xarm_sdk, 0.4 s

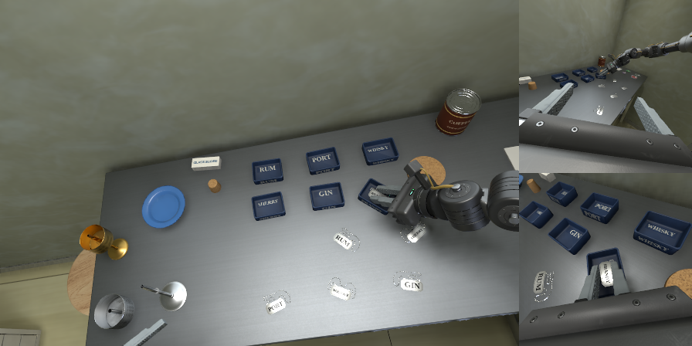R 528 -470 25, 70 16 -69, 21 -98 0, 21. L 526 61 205, -2 -99 -12, -100 2 -1, 110. Camera 388 -139 814, 44 -18 -88, -63 -76 -17
right.set_servo_cartesian([528.1, -469.8, 25.2, -179.8, -46.0, 12.2])
right.set_gripper_position(165)
left.set_servo_cartesian([526.4, 61.4, 205.3, -175.6, -83.1, -95.3])
left.set_gripper_position(850)

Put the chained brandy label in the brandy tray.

right.set_servo_cartesian([528.4, -469.9, 22.7, -179.9, -46.0, 12.2])
right.set_gripper_position(242)
left.set_servo_cartesian([526.2, 61.5, 205.5, -175.5, -83.1, -95.5])
